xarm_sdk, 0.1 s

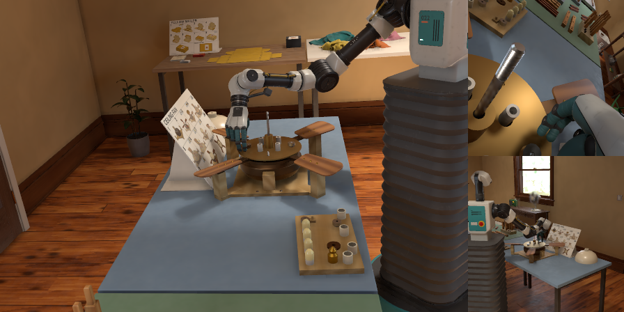R 549 -414 890, 0 0 -100, 76 65 0, 32, tips 11 23 124, 23 70 125, 6 71 125, -10 40 66, -21 39 60. Base. Camera 1526 899 1524, -53 -76 -38, -79 61 -9
arm.set_servo_cartesian([549.5, -414.3, 890.4, -179.9, -0.1, 130.6])
arm.set_gripper_position(284)
arm.move_thumb(10.8, 23.2, 124.1)
arm.move_index(23.4, 70.0, 125.3)
arm.move_middle(6.4, 70.6, 125.0)
arm.move_ring(-9.8, 40.1, 66.1)
arm.move_little(-21.4, 39.0, 59.6)
base.move(0.0, 0.0, 0.0)

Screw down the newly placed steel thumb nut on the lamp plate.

arm.set_servo_cartesian([534.8, -411.8, 890.6, -179.9, -0.2, 130.6])
arm.set_gripper_position(307)
arm.move_thumb(14.1, 20.9, 124.5)
arm.move_index(23.4, 70.2, 125.3)
arm.move_middle(6.5, 70.8, 125.0)
arm.move_ring(-9.8, 40.1, 66.3)
arm.move_little(-21.5, 39.0, 60.0)
base.move(0.0, 0.2, 0.0)
